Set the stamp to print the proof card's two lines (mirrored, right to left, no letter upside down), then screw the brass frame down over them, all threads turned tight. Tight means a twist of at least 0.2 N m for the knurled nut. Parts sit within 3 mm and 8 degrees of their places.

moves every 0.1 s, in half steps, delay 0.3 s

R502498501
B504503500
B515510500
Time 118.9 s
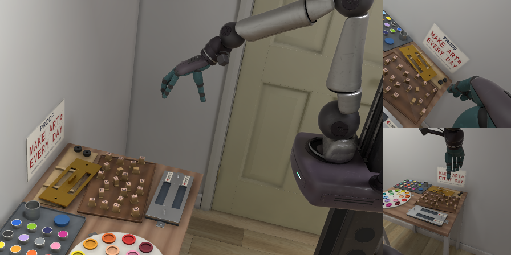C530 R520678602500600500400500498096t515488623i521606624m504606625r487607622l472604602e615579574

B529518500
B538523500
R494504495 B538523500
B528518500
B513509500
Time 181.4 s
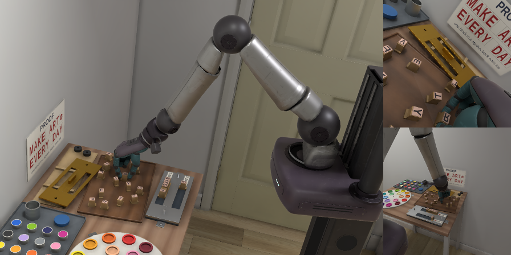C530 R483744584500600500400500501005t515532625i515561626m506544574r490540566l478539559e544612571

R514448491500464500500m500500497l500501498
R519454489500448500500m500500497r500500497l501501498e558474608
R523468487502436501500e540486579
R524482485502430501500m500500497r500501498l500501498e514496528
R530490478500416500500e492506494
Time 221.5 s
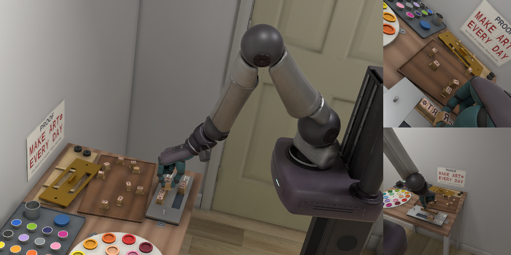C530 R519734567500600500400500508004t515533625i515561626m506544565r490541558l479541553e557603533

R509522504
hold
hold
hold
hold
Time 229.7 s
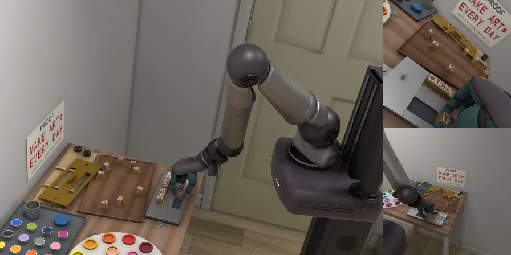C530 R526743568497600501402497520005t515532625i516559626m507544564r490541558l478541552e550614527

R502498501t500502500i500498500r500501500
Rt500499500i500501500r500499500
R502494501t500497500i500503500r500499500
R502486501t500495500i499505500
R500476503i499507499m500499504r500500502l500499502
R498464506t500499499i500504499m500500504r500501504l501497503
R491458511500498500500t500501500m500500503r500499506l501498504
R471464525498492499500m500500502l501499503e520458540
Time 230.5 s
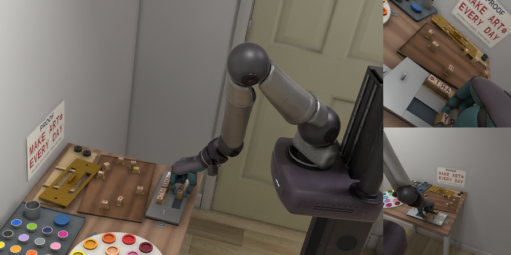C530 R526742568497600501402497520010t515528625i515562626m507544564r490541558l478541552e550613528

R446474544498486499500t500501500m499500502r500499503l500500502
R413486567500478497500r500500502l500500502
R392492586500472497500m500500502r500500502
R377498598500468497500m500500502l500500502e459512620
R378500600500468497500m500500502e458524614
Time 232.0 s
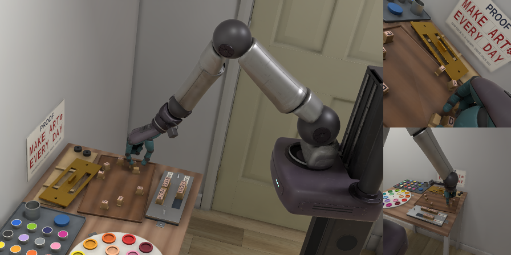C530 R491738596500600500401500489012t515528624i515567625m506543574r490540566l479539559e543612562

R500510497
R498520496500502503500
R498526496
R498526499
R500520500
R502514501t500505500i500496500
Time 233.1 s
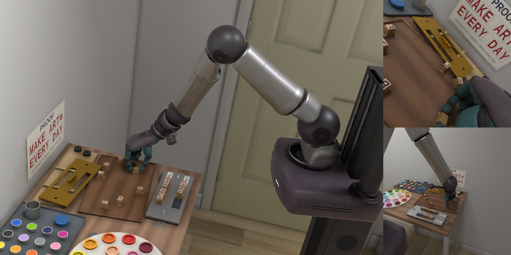C530 R491743595499600500401499489007t515531624i516564625m506543574r490540566l479539559e540617562

R502496501t500506498i501494498m500500498r500500498l500501498
R503484500i501494498m500500497r500500497l501500497
R505468496500502500500t501508498i501493498m500500497l501500497
R518450486500504500500t501507498m500500497r500500497l501501498
R536440470500508500500m500500497r500500497l500500498
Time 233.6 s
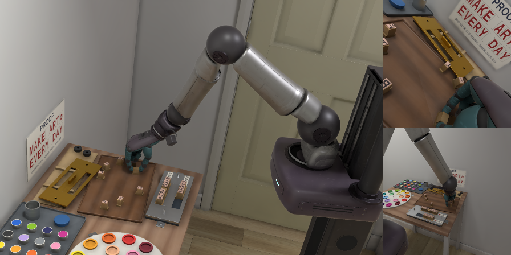C530 R491744595499600500401499489004t515533624i515562625m506543574r490540565l478539559e540617562

R563448447500514500500m500500497l500500498
R584464426500520500500m500500497r500500497l500500498e552444429
R603482412498524499500e548458411
R610492406500526497500m500500497r499501498l500501498
R611498404498528499500
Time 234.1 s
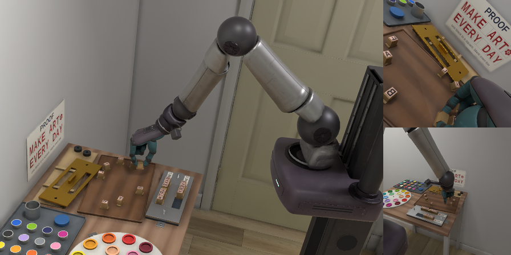C530 R494736592499600500400499492004t515534624i515561625m507544569r491540561l479540555e547608558

R609500407501526498500
R594504423500522500500m500501499r500502499
R572508442500518500500
R546520467
R524534485
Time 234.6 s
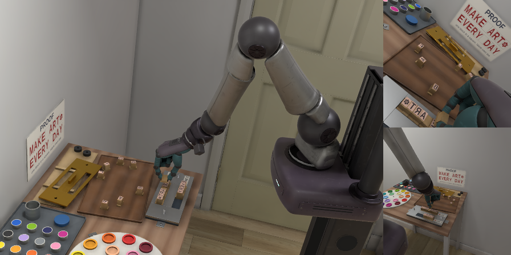C530 R514733574500600500400500510004t515534624i515561625m507544565r490541558l479541552e557601539

R511540496
R504536501
R502524501
hold
hold
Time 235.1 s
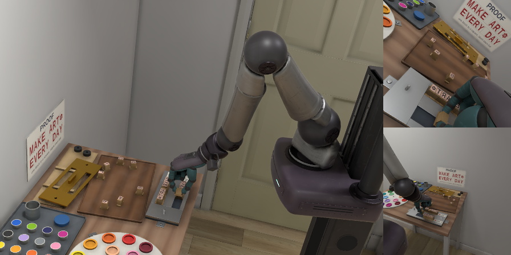C530 R526736564500600500402500519004t515534624i515561625m507545565r490542557l479541552e557606527

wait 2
R503500502
R504502505501500498500
R505506506
R504510505
R504510505
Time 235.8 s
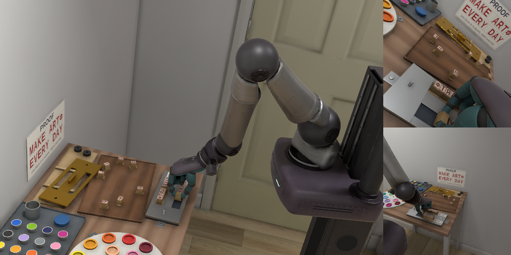C530 R526740564500600500402500519004t515534624i515561625m507545565r490542557l479541552e554609526

R502508504e491516496
R502506504e492512494
Re496510495
R502502501
hold
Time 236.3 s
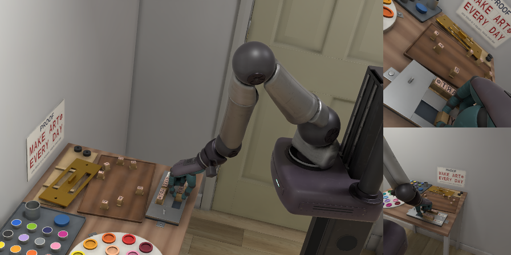C530 R526742565501600501402500519004t515534624i515561625m507545565r490542557l479541552e553611526

hold
Rt501505499i501495499
R503498502t500502500i500498500
R503496502t500499500i500501500
R502494501t500497500i500503500
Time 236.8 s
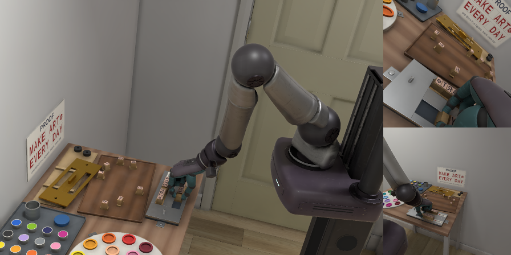C530 R526743565500600501402500519005t515534624i515561625m507545565r490542557l479541552e552612525

R500486503t500497500i500503500
R500476503500498500500
R494464511t500498500m500500502r500500502l500499502
R484458521500494500500t500498500m500501504r500500504l501498503
R461464538499488502500m500499506l500499505
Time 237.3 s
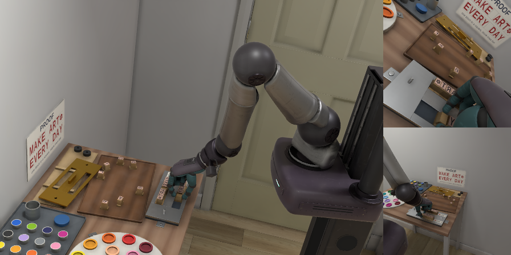C530 R526742565501600501402500519009t515530625i515565626m507545565r490542557l479541552e553611525

R441476558499482502500m499500504r500500503
R420488578500476500500l500500503e467494598
R411494590500472500500m500500502r500500502e460506605
R405496598500470500500m500500502r500500502l501500502e458514607
R403498600500470500500m500500502e461522604
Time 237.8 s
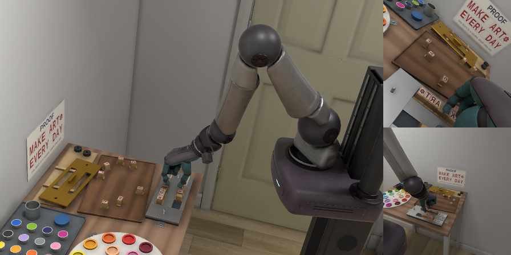C530 R521735570500600500401500514011t515528624i515565626m507544570r490542562l478539557e556604534

R403498600500470500500m500500502r500499501e461532596
R407502595500470500500r500499501e461540584
R418508584499474502500e462548569
R433514567499478502500m500500501r500499501
R458516546
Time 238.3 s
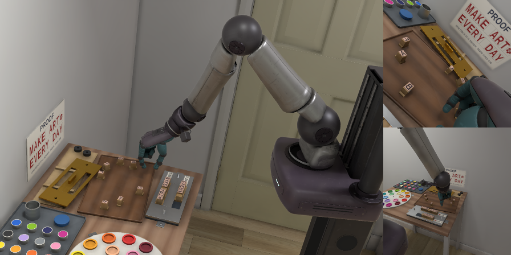C530 R499735590500600500400501491012t515528625i515565626m506544573r490542565l479539559e548607555

R476514525500492500500r500499501
hold
hold
hold
hold
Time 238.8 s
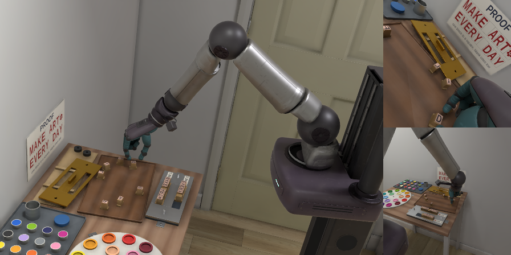C530 R488738602500600500402500479011t515528625i515565626m506544574r490540566l479539560e541615566

R501508498502500501500
R500518497502498501500
R500526497
R500526500
R502520501
R502514501500500503500t500505500i500494500
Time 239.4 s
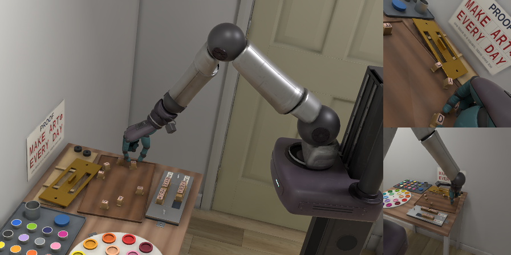C530 R488740601500600500402500478011t515528625i515565626m506544574r490540566l479539560e540616566

hold
R503506500t500505500i500494500
R503502500500500500500t500501499i500497499
Rt500505498i501494498m500500499r500500499l500500499
Rt501508497i502492497m500500497r500500497l500500497
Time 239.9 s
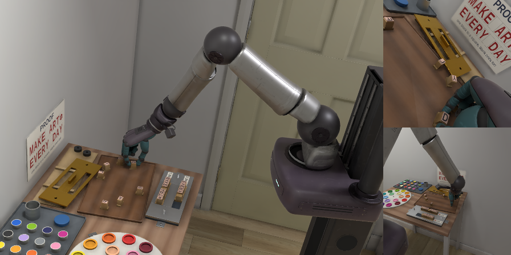C530 R488743602499600501402499478006t515531625i515561626m506544574r490540566l479539560e539620567

R500496500i501493498
R501484498t501508498m500500497r500500497l501500497
R502468497500496500500t501507499m500500497r500500497
R510452490500482500500m500500497r500500497l501501498
R519442482500466500500m500500497r500500497l500500498
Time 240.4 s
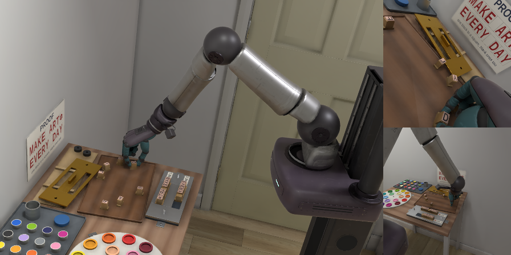C530 R488744602499600501402500478005t515532624i516560625m506544571r490540563l479539557e538620567

R532450469500440500500
R543466457500418500500m500500497r500501498l500501498
R550484448498400499500
R554492443498390499500
R555498441498386499500m500500499r499501499l500501499
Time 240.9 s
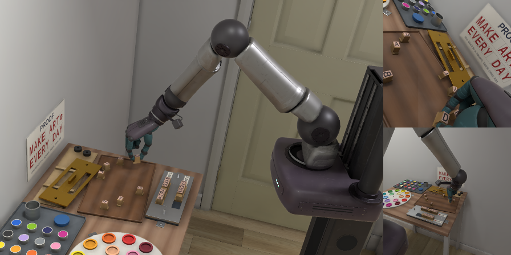C530 R491734598499600501410500457005t515532625i516560626m507544567r490540559l479539554e542614567

R556500440498386499500
R556500440498386499500
R557500438500386497500
R556500440501386498500
R556500440501386498500
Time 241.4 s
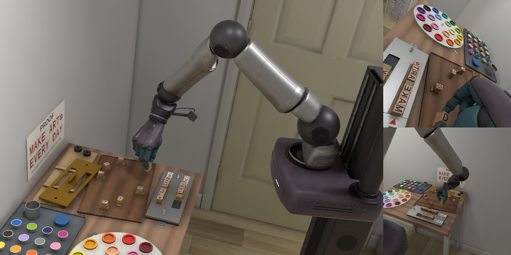C530 R501733586499600500464500407005t515532625i516560626m507545565r490541558l479541552e542615568

R556500440500386500500
R556500440498386499500
R556500440500386497500
R553500440500386497500
R552502442501392498500
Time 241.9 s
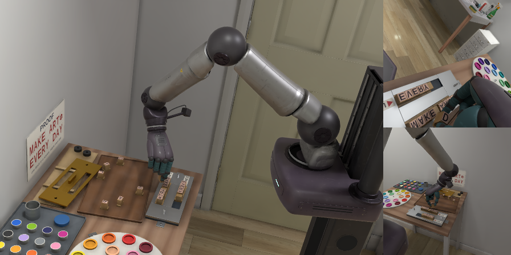C530 R511733575499600500535501406005t515532625i516560626m507545565r490541558l478541552e540616559

R547506448500402500500e523498404
R539518459500424500500e516514404
R528530473500446500500e504532415
R517536485501470498500
R506534495
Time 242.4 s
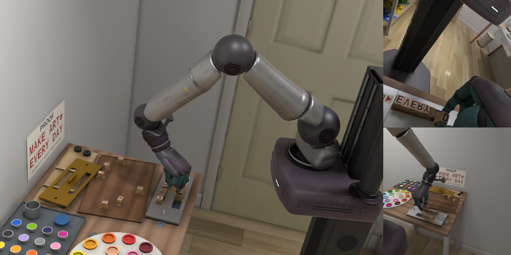C530 R522734563499600500593500463005t515532625i516560626m507545565r490541558l478541552e543615543

R503522500
hold
hold
hold
R504500508499500502500
